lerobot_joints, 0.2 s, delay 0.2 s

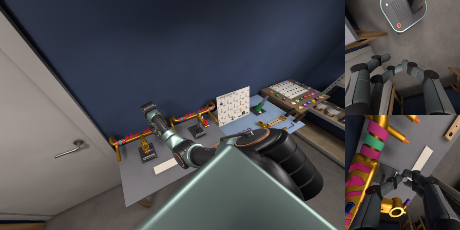R joints 28 -1 72 -5 -111 159, 523 -241 1011, -18 -6 -98, -92 -34 19, 1, tips 0 -9 145, 12 9 147, -12 9 146. L joints -42 14 128 12 -87 -27, 193 268 943, -2 -2 -100, -81 58 0, 8, tips 0 6 144, 12 -33 146, -12 -5 145. Torso joints 932. Base. Head -38 47. Camera 116 -48 1693, 54 -42 -73, -61 -79 0
{"right_j1.pos": 28.2, "right_j2.pos": -1.4, "right_j3.pos": 72.4, "right_j4.pos": -5.0, "right_j5.pos": -111.0, "right_j6.pos": 159.2, "right_grip.pos": 1, "right_thumb_x.pos": 0.0, "right_thumb_y.pos": -8.8, "right_thumb_z.pos": 145.2, "right_index_x.pos": 11.5, "right_index_y.pos": 9.2, "right_index_z.pos": 147.1, "right_middle_x.pos": -11.5, "right_middle_y.pos": 9.4, "right_middle_z.pos": 145.9, "left_j1.pos": -41.7, "left_j2.pos": 13.8, "left_j3.pos": 128.5, "left_j4.pos": 11.6, "left_j5.pos": -86.7, "left_j6.pos": -27.1, "left_grip.pos": 6, "left_thumb_x.pos": 0.0, "left_thumb_y.pos": 5.8, "left_thumb_z.pos": 143.8, "left_index_x.pos": 11.5, "left_index_y.pos": -33.4, "left_index_z.pos": 146.5, "left_middle_x.pos": -11.5, "left_middle_y.pos": -5.0, "left_middle_z.pos": 144.8, "t1.pos": 931.8, "forward.pos": 0.0, "left.pos": 0.0, "turn_left.pos": 0.0, "pan.pos": -37.7, "tilt.pos": 47.1}

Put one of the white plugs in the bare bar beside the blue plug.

{"right_j1.pos": 36.3, "right_j2.pos": -10.0, "right_j3.pos": 64.7, "right_j4.pos": -9.7, "right_j5.pos": -106.7, "right_j6.pos": 165.5, "right_grip.pos": 0, "right_thumb_x.pos": 0.0, "right_thumb_y.pos": -6.2, "right_thumb_z.pos": 144.7, "right_index_x.pos": 11.5, "right_index_y.pos": 7.1, "right_index_z.pos": 146.3, "right_middle_x.pos": -11.5, "right_middle_y.pos": 6.6, "right_middle_z.pos": 145.2, "left_j1.pos": -41.8, "left_j2.pos": 13.8, "left_j3.pos": 128.6, "left_j4.pos": 11.5, "left_j5.pos": -86.7, "left_j6.pos": -27.1, "left_grip.pos": 6, "left_thumb_x.pos": 0.0, "left_thumb_y.pos": 5.3, "left_thumb_z.pos": 143.6, "left_index_x.pos": 11.5, "left_index_y.pos": -33.0, "left_index_z.pos": 146.4, "left_middle_x.pos": -11.5, "left_middle_y.pos": -4.5, "left_middle_z.pos": 144.6, "t1.pos": 931.8, "forward.pos": -0.1, "left.pos": 0.0, "turn_left.pos": 0.0, "pan.pos": -37.7, "tilt.pos": 47.1}
